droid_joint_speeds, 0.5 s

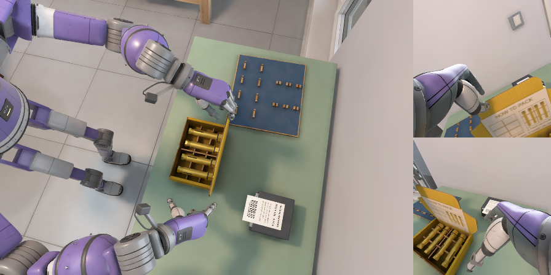R joints 83 40 -39 80 74 -69 30, 631 -173 176, -13 54 -83, 99 8 -11, 72, tips 15 -12 123, 16 106 124, 6 43 75, -10 40 66. L joints 84 19 -38 95 21 -73 39, 678 54 262, 39 -17 -90, -91 8 -41, 11, tips 15 -28 124, 15 -65 125, 6 -44 74, -10 -40 66. Torso joints 419. Base. Camera 698 -223 912, -8 31 -95, 99 17 -3

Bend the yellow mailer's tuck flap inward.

[0.00, -0.16, 0.01, -0.30, 0.06, 0.09, -0.19, 0.25, 0.000, 0.000, 0.000, 0.000, 0.000, 0.000, 0.000, 0.000, 0.000, 0.000, 0.000, 0.000, 0.01, -0.01, 0.00, -0.04, 0.00, 0.02, -0.01, 0.89, 0.000, 0.000, 0.000, 0.000, 0.000, 0.000, 0.000, 0.000, 0.000, 0.000, 0.000, 0.000, 0.000, 0.000, 0.000, 0.000]
